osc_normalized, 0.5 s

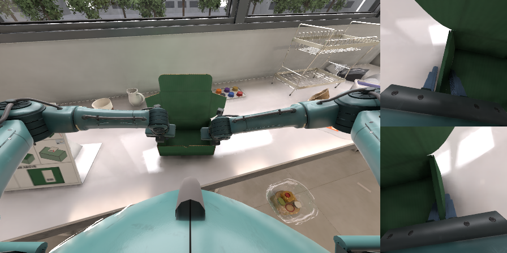R 492 -99 856, 51 1 -86, 2 -100 1, 9. L 487 129 865, 40 14 -90, 3 -99 -14, 29. Base. Head 0 46. Camera 109 0 1325, 70 0 -72, 0 -100 0

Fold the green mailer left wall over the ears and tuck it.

[0.000, 0.000, 0.000, 0.000, 0.000, 0.000, 1.00, 0.002, 0.069, -0.136, 0.157, -0.184, 0.028, 0.38, 0.000, 0.000, 0.000, 0.000, 0.000]
